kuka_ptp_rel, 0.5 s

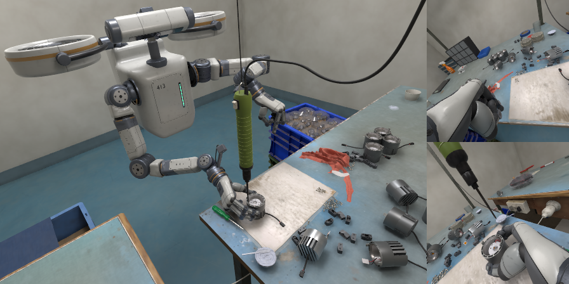R joints 17 6 -41 91 -41 -52 135, 561 -3 33, 73 55 -41, 61 -80 0, 51, tips 16 14 124, 24 79 125, 6 80 125, -10 43 56, -22 42 51. L joints 77 70 -74 135 46 -87 91, 430 225 156, 16 -8 -98, -90 -43 -11, 0, tips 21 -44 80, 18 -47 124, 6 -44 75, -10 -40 66, -22 -39 60. Torso joints 591. Camera 953 -381 614, -72 46 -52, 60 79 -11

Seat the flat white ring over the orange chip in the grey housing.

R: PTP_REL {A1 -0.17, A2 -0.04, A3 0.00, A4 -0.34, A5 -0.36, A6 0.32, A7 0.37}
R: GRIP(36.7)
R: SET_thumb({thumb_x 0.2, thumb_y -8.6, thumb_z 1.1})
R: SET_index({index_x 0.4, index_y 3.9, index_z 0.2})
R: SET_middle({middle_x 0.5, middle_y 4.1, middle_z 0.9})
L: PTP_REL {A1 0.00, A2 -0.03, A3 -0.01, A4 -0.07, A5 0.01, A6 0.02, A7 -0.03}
